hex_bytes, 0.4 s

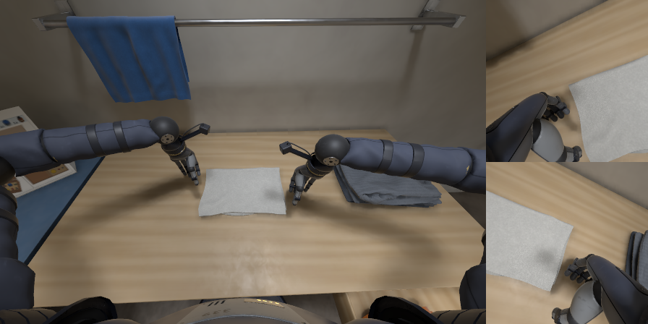R 172 485 276, -21 87 -44, 19 48 85, 60, tips 15 9 124, 21 84 125, 4 84 125, -13 85 122, -27 87 109. L -171 484 350, 23 87 -44, 23 -49 -84, 60, tips 15 -9 124, 21 -84 125, 4 -84 125, -12 -84 122, -28 -87 109. Base. Head 0 49. Camera 1389, 0 75 66, 100 0 0

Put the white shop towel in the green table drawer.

8CA7CA8066F76075D36208008008008008008008008008008008008008008008008F076879890A602A2660A800800800800800800800800800800800800800800800800800800800800
